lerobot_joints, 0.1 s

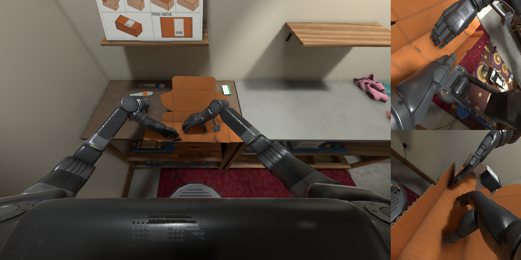R joints 37 14 -46 76 65 -70 -58, 441 3 775, 2 3 -100, -2 100 3, 96, tips 15 -13 122, 21 105 125, 4 108 125, -12 107 121, -28 104 102. L joints 29 34 -32 87 88 -99 20, 323 149 859, -86 -32 -40, -51 59 62, 29, tips 55 -104 75, 27 -144 97, 5 -151 105, -18 -142 101, -40 -123 85. Torso joints 335. Base. Head 0 58. Camera 63 1 1412, 52 0 -86, 0 -100 0
{"right_j1.pos": 36.7, "right_j2.pos": 13.7, "right_j3.pos": -46.2, "right_j4.pos": 75.7, "right_j5.pos": 65.4, "right_j6.pos": -70.3, "right_j7.pos": -57.8, "right_grip.pos": 100, "right_thumb_x.pos": 15.4, "right_thumb_y.pos": -12.9, "right_thumb_z.pos": 122.1, "right_index_x.pos": 21.4, "right_index_y.pos": 104.8, "right_index_z.pos": 124.6, "right_middle_x.pos": 3.7, "right_middle_y.pos": 107.6, "right_middle_z.pos": 124.9, "right_ring_x.pos": -12.4, "right_ring_y.pos": 106.8, "right_ring_z.pos": 121.5, "right_little_x.pos": -27.9, "right_little_y.pos": 104.3, "right_little_z.pos": 102.2, "left_j1.pos": 28.8, "left_j2.pos": 34.1, "left_j3.pos": -32.4, "left_j4.pos": 87.3, "left_j5.pos": 88.2, "left_j6.pos": -98.9, "left_j7.pos": 20.1, "left_grip.pos": 30, "left_thumb_x.pos": 55.2, "left_thumb_y.pos": -103.8, "left_thumb_z.pos": 74.8, "left_index_x.pos": 26.8, "left_index_y.pos": -143.6, "left_index_z.pos": 96.6, "left_middle_x.pos": 4.7, "left_middle_y.pos": -151.5, "left_middle_z.pos": 104.7, "left_ring_x.pos": -17.6, "left_ring_y.pos": -141.9, "left_ring_z.pos": 101.4, "left_little_x.pos": -39.6, "left_little_y.pos": -122.9, "left_little_z.pos": 85.1, "t1.pos": 335.0, "forward.pos": 0.0, "left.pos": 0.0, "turn_left.pos": 0.0, "pan.pos": 0.0, "tilt.pos": 58.1}

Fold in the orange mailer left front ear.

{"right_j1.pos": 36.6, "right_j2.pos": 13.1, "right_j3.pos": -47.3, "right_j4.pos": 73.0, "right_j5.pos": 64.5, "right_j6.pos": -70.3, "right_j7.pos": -58.9, "right_grip.pos": 93, "right_thumb_x.pos": 9.6, "right_thumb_y.pos": -6.9, "right_thumb_z.pos": 123.0, "right_index_x.pos": 21.5, "right_index_y.pos": 106.0, "right_index_z.pos": 124.1, "right_middle_x.pos": 4.1, "right_middle_y.pos": 101.5, "right_middle_z.pos": 127.6, "right_ring_x.pos": -12.4, "right_ring_y.pos": 106.9, "right_ring_z.pos": 121.5, "right_little_x.pos": -28.0, "right_little_y.pos": 104.7, "right_little_z.pos": 101.8, "left_j1.pos": 32.3, "left_j2.pos": 34.3, "left_j3.pos": -32.1, "left_j4.pos": 81.5, "left_j5.pos": 89.0, "left_j6.pos": -101.4, "left_j7.pos": 16.9, "left_grip.pos": 30, "left_thumb_x.pos": 56.0, "left_thumb_y.pos": -103.0, "left_thumb_z.pos": 75.0, "left_index_x.pos": 26.8, "left_index_y.pos": -143.6, "left_index_z.pos": 96.7, "left_middle_x.pos": 4.7, "left_middle_y.pos": -153.6, "left_middle_z.pos": 101.0, "left_ring_x.pos": -17.6, "left_ring_y.pos": -145.0, "left_ring_z.pos": 97.3, "left_little_x.pos": -39.9, "left_little_y.pos": -122.9, "left_little_z.pos": 84.6, "t1.pos": 334.4, "forward.pos": 0.0, "left.pos": 0.0, "turn_left.pos": 0.0, "pan.pos": 0.0, "tilt.pos": 58.0}
